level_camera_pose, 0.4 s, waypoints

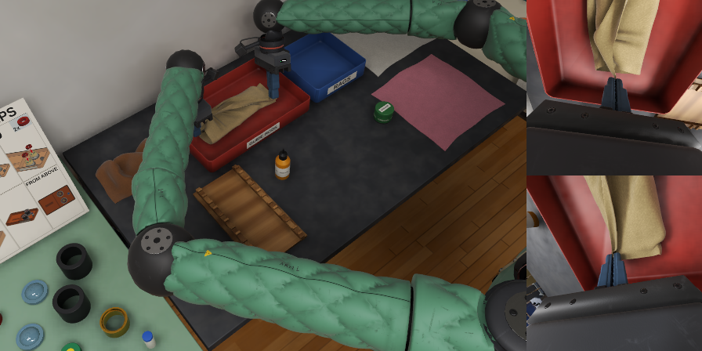R 27 1055 1045, 5 92 -39, -50 36 79, 2. L -174 1049 907, 0 100 0, 63 0 -78, 1. Base. Camera 1091, 0 81 59, 100 0 0
R507764511505592461450536579002 L456762477500600500563500422001 B500500500

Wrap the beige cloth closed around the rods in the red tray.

R507764511505592461450536579000 L457762477500600500563500422003
